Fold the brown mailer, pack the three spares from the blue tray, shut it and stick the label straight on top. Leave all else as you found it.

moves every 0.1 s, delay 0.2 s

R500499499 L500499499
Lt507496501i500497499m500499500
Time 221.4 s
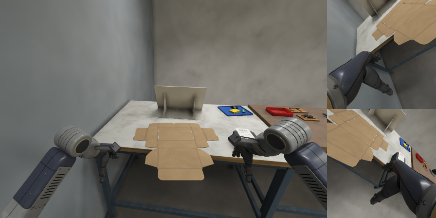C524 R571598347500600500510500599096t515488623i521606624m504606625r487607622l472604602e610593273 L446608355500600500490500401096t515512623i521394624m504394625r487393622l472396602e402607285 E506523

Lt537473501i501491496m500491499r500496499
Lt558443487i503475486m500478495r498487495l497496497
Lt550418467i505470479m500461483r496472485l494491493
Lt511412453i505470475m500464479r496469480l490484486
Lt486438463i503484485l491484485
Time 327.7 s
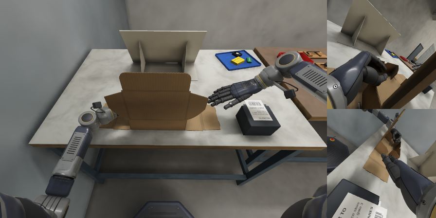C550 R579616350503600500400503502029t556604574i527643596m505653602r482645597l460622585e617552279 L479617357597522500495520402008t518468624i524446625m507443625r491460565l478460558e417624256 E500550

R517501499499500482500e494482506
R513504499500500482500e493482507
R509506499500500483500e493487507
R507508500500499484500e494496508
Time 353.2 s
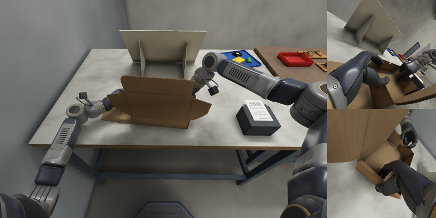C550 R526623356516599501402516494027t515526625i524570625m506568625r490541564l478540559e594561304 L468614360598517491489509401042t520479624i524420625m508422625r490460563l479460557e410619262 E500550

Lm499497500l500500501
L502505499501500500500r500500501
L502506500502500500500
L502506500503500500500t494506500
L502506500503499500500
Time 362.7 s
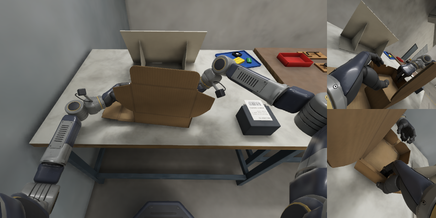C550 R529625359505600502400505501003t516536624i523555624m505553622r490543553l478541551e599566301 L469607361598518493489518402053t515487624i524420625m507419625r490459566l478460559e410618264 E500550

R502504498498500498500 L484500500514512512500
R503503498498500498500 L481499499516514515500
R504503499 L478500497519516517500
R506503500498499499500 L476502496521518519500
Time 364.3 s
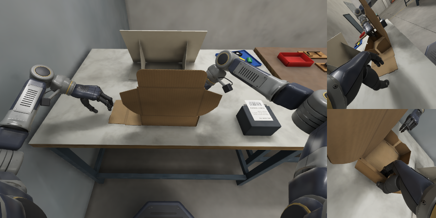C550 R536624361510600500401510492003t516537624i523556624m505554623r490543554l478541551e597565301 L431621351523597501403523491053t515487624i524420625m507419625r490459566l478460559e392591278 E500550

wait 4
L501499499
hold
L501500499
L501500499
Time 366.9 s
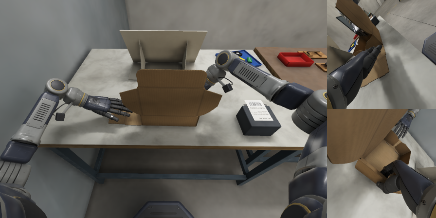C550 R536624361510599500401510492003t516537624i523556624m505554623r490543554l478541551e597565301 L440633346518598507402519496029t556396574i527357597m504347602r482356597l460378585e394600272 E500550

L516496514509506508500
L513493513508507509500
L511493509507506508500
L510494506506505507500
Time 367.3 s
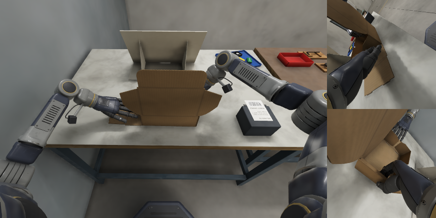C550 R536624361510600500401510492003t516536624i524556624m505554622r490543554l478541551e597566301 L447633351508597521400507506029t555396574i527357597m504347602r482356597l460377585e396600274 E500550

L510494506506505507500
L511493507505507508500
L513491508503510510500
L513491508502511510500
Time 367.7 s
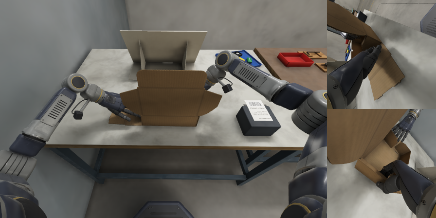C550 R536624361510599501401510492003t516536624i524556624m505554622r490543554l478541551e597566301 L450631354500596529401496513029t555396574i527357597m504347602r482356597l460378585e396598277 E500550

L513493508502510509500
L513497506497509506500
L513500504492508503500
L513501503490508502500
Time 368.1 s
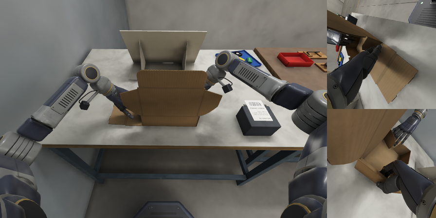C550 R536624361510599501401510492003t516536624i524556624m505554622r490543554l478541551e597566301 L456628358492595530406482530029t555396574i527357597m504347602r482356597l460378585e400589290 E500550

L513502503490508501500
L513504502491508499500m501500500
L513506500491508498500l500499499
L512506500492508497500i500499499
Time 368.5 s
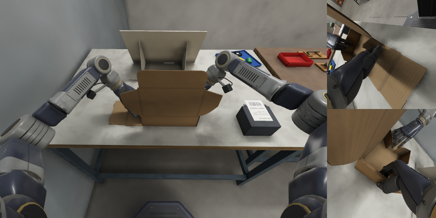C550 R536624361510599501401510492003t516536624i524555624m505554622r490543554l478541551e597565301 L461629359493598518411486542029t555396574i527357597m504347602r482356597l460377585e407585297 E500550

L513506500492508497500i500499498
L514509496491508496500m499500500
L514508494490507495500l500501501
L507495502492500494500
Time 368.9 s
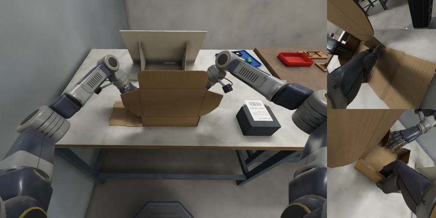C550 R536624361510599501401510492003t516536624i524555624m505554622r490543554l478541551e597565301 L467632359499600505416497555029t555396574i526357598m505347602r482356597l460376584e416583304 E500550

L498481511495492495500i501499499
L490478508498487498500e488491498
L486480499501484501500
L483480495502482503500
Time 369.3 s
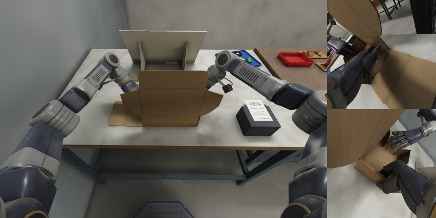C550 R536624361510599501401510492003t516536624i524555624m505554622r490543554l478541551e597565301 L468628360508600495414509551029t555396574i527357597m504347602r482356597l461377585e423581308 E500550

Ri496485493 L483479494501482504500
L484479494501482505500
L484480495501483506500
L482483496500484506500e481492489
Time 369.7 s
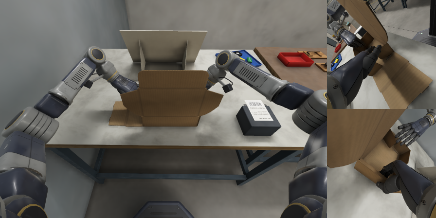C550 R536624361510599501401510492003t516536624i524555624m505554622r490543554l478541551e597565301 L461619359503600499404504526029t555396574i527356596m504347602r482356597l460377585e410581301 E500550

L480486497499484506500
L477489497497484505500
L476493497496486505500
L484496498497492504500
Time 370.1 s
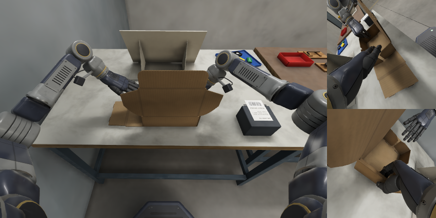C550 R536624361510599500401510492003t516536624i523555624m505554622r490543554l478541551e597565301 L453612357494600498400494501029t555396574i527356596m504347602r482356597l460377585e401579295 E500550

hold
L500500500500500500500
hold
L499500499500499500500
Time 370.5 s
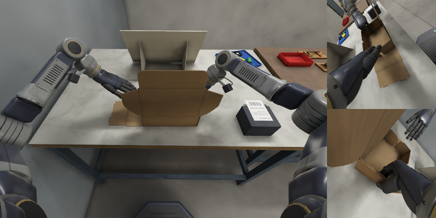C550 R536624361510599500401510492003t516536624i523555624m505554622r490543554l478541551e597565301 L447611357491599493401490491029t555396574i527356596m504347602r482356597l460377585e398578293 E500550

L488498499498494503500
L478497498495488505500
L479502499494485505500
L487510501494485504500e497497498
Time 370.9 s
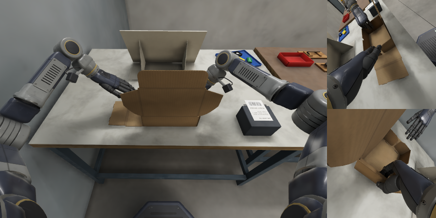C550 R536624361510599500401510492003t516536624i523555624m505554622r490543554l478541551e597565301 L443611356489599491402487485029t555396574i527356596m504347602r482356597l460377585e397577292 E500550

L498517502494486502500
L507521501495488501500
L514521498495493502500
L518515496496497504500
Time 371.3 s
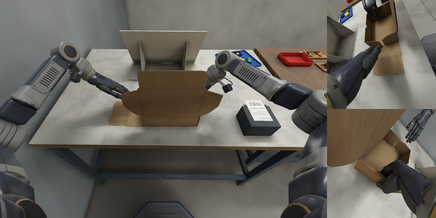C550 R536624361510599500401510492003t516536624i523555624m505554622r490543554l478541551e597565301 L439616356488597478408481465029t555396574i527356596m504347602r482356597l460377585e395577291 E500550

L521506491496500504500
L523499488494503504500
L522496491492504504500
L521496496491504503500e518489519
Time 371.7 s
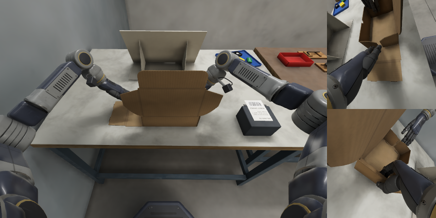C550 R536624361510599500401510492003t516536624i523555624m505554622r490543554l478541551e597565301 L448621353483594470411472465029t555396574i527356596m504347602r482356597l460377585e400579294 E500550

L521500499497505501500e514493514
L521505500504505500500
L520509500508503498500
L520511500511502495500m501499499
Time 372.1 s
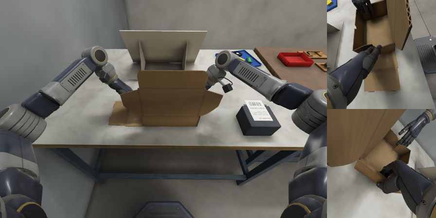C550 R536624361510599500401510492003t516536624i523555624m505554622r490543554l478541551e597565301 L456621352478591466410468472029t555396574i527356596m504347602r482356597l460377585e404577299 E500550

L521513500515501495500
L522514500517500495500r500499500
L517512502514502495500
L511509504510505495500
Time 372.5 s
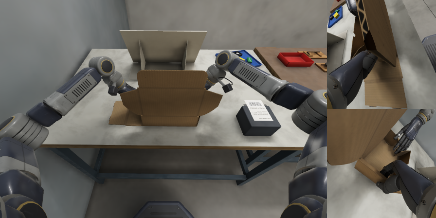C550 R536624361510599500401510492003t516536624i523555624m505554622r490543554l478541551e597565301 L465627353483597484407478469030t555396574i527356596m505346602r482356598l460377585e404583296 E500550

L508508505508506495500
L507505504507505495500
L499489495504504495500l499499499e492500493
L488472488501505495500
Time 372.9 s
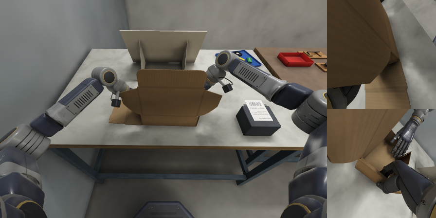C550 R536624361510599500401510492003t516536624i523556624m505554622r490543554l478541551e597565301 L470631356490599500404490473030t555396574i527356596m505346602r482355598l461378586e403589292 E500550

L473468491500507492500
L462472498499509488500
L456479502498509491500
L454486503498507497500e490488497
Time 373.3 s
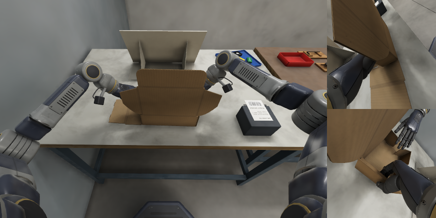C550 R536624361510600500401510492003t516536624i523556624m505554622r490543554l478541551e597565301 L463620353501600503402501482030t555396574i527356596m505346602r482355598l460377585e398589288 E500550

L452491504498505503500e490483499
L451495505499503506500e492482501
Ri497483493m500488495 L452496505499503507500e494482503
L453497504499503509500e495482503
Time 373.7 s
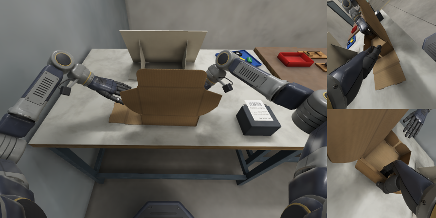C550 R536624361510599500401510492003t516536624i523556624m505554622r490543554l478541551e597565301 L442614354504600501400504492030t555396574i527356596m505346602r482355598l460377585e393585285 E500550

L458499504499503511500e497481506
R501503499 L463501505499503513500e499482506
L469503505500503515500e500483507
Ri495483491m502488493 L474505504500503517500
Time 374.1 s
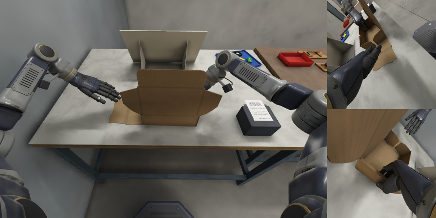C550 R536624361510600500401510492003t517536624i525555625m503553623r490543555l478541551e597565301 L422614357490600500401490496030t555396574i527356596m505346602r482355598l460377585e391577286 E500550

L477507504500504518500
L479507504500503518500
Ri498484493m499489495 L487503503500502511500
hold
